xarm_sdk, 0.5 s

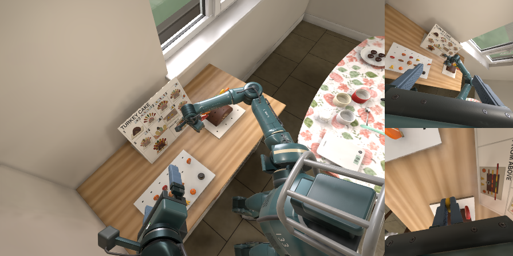R 414 -460 126, -11 -10 -99, 76 -65 -1, 8. L 449 -23 651, 22 -74 -63, -51 -64 57, 110. Base. Camera 338 65 1114, 9 -47 -88, -100 -4 -8
right.set_servo_cartesian([414.5, -460.1, 126.3, -179.1, 8.5, 49.3])
right.set_gripper_position(63)
left.set_servo_cartesian([449.2, -23.4, 651.3, 137.9, -31.3, -13.1])
left.set_gripper_position(850)
base.move(0.0, 0.0, 0.0)

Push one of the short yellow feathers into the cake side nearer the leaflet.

right.set_servo_cartesian([365.1, -534.2, 114.1, -179.6, 19.5, 48.7])
right.set_gripper_position(48)
left.set_servo_cartesian([449.0, -23.5, 651.3, 138.0, -31.3, -13.1])
base.move(0.1, 0.1, 0.0)
